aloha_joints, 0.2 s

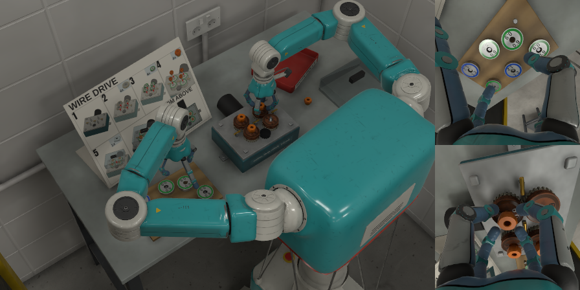R joints 90 38 -73 105 -87 89 144, 409 -70 121, 0 1 -100, -51 86 0, 36, tips 0 -25 123, 25 0 123, 0 24 123, -25 0 123. L joints 74 74 -60 122 -83 92 -30, 388 276 142, 0 0 -100, -9 -100 0, 60, tips 0 37 124, 93 0 111, 0 -36 123, -92 0 112. Torso joints 401. Base. Camera -376 769 1453, 46 -38 -80, -66 -75 -1
[1.295, 1.287, -1.043, 2.134, -1.449, 1.610, -0.521, 0.48, 0.000, 0.037, 0.124, 0.093, 0.000, 0.111, 0.000, -0.036, 0.123, -0.092, 0.000, 0.112, 1.566, 0.664, -1.272, 1.829, -1.513, 1.550, 2.521, 0.28, 0.000, -0.025, 0.123, 0.025, 0.000, 0.123, 0.000, 0.024, 0.123, -0.025, 0.000, 0.123, 0.401, 0.000, 0.000, 0.000]

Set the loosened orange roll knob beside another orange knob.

[1.295, 1.287, -1.043, 2.134, -1.449, 1.611, -0.521, 0.48, 0.000, 0.037, 0.124, 0.096, 0.000, 0.108, 0.000, -0.037, 0.123, -0.096, 0.000, 0.108, 1.565, 0.664, -1.272, 1.830, -1.512, 1.550, 2.515, 0.24, 0.000, -0.021, 0.123, 0.021, 0.000, 0.123, 0.000, 0.020, 0.123, -0.021, 0.000, 0.123, 0.401, 0.000, 0.000, 0.000]
